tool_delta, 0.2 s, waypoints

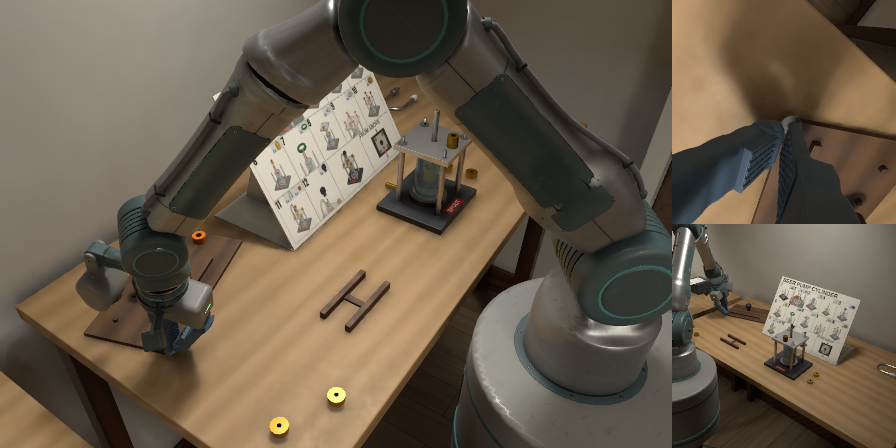R -239 672 570, -11 97 21, -95 -16 27, 3. Base. Camera 695, 0 62 78, 100 0 0

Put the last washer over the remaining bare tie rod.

R499501496500500499503 B500500500
